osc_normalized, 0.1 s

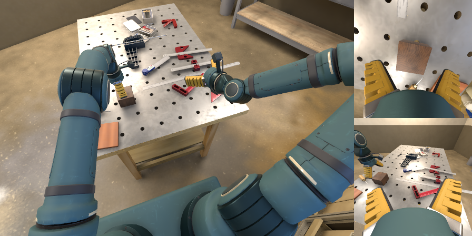R 534 -274 269, 93 23 -30, 29 -95 16, 87. L 718 35 100, 3 -8 -100, -100 -4 -2, 87. Camera 76 -24 730, 52 -18 -84, -33 -94 0

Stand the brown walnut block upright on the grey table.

[0.000, 0.001, 0.000, 0.000, 0.000, 0.000, -1.00, 0.002, -0.007, -0.045, 0.031, 0.008, -0.013, -1.00]
